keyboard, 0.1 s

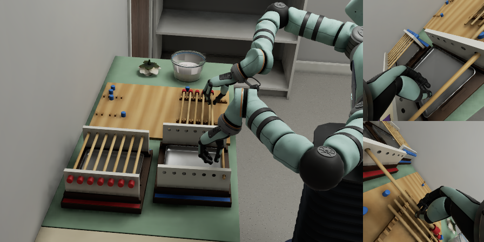R 135 796 1361, -22 97 9, -98 -22 2, 3, tips 13 31 105, 21 47 105, 6 47 105. L 123 809 1066, 17 99 -1, 98 -17 -4, 3, tips 12 -31 105, 20 -47 105, 5 -47 106. Base. Camera 890, 2 54 84, 100 -4 0

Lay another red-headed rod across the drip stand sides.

R> a1 s5 x3 L> x1
